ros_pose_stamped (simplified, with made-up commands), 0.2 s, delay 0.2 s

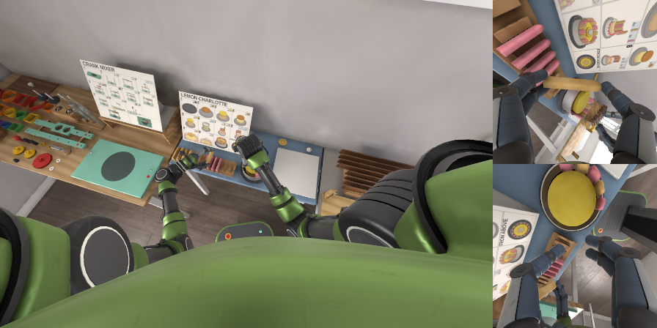R 463 -49 182, -2 -1 -100, -98 -19 2, 31, tips 0 -24 146, 12 24 147, -12 23 147. L 526 134 132, 44 -65 -61, 36 -49 79, 79, tips 0 49 145, 12 -48 146, -12 -47 146. Base. Camera 92 -8 933, 41 -6 -91, -14 -99 0
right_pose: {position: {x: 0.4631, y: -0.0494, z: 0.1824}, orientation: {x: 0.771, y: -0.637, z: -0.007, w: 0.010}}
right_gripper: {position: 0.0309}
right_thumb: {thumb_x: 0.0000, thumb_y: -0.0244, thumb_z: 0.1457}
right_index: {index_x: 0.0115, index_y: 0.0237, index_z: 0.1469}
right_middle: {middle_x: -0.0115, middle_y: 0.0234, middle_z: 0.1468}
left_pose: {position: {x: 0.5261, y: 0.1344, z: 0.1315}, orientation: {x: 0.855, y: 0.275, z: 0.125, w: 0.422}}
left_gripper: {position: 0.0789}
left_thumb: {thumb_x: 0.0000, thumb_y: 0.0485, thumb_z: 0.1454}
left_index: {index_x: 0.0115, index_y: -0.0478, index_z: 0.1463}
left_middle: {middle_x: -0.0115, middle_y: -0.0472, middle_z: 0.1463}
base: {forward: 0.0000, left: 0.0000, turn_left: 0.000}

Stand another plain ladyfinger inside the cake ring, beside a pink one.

right_pose: {position: {x: 0.5004, y: -0.0006, z: 0.2275}, orientation: {x: 0.794, y: -0.608, z: -0.001, w: 0.001}}
right_gripper: {position: 0.0313}
right_thumb: {thumb_x: 0.0000, thumb_y: -0.0250, thumb_z: 0.1453}
right_index: {index_x: 0.0115, index_y: 0.0240, index_z: 0.1471}
right_middle: {middle_x: -0.0115, middle_y: 0.0241, middle_z: 0.1468}
left_pose: {position: {x: 0.4885, y: 0.0520, z: 0.1872}, orientation: {x: 0.717, y: 0.107, z: 0.103, w: 0.681}}
left_gripper: {position: 0.0642}
left_thumb: {thumb_x: 0.0000, thumb_y: 0.0457, thumb_z: 0.1455}
left_index: {index_x: 0.0115, index_y: -0.0442, index_z: 0.1464}
left_middle: {middle_x: -0.0115, middle_y: -0.0445, middle_z: 0.1464}
base: {forward: 0.0000, left: -0.0001, turn_left: 0.000}
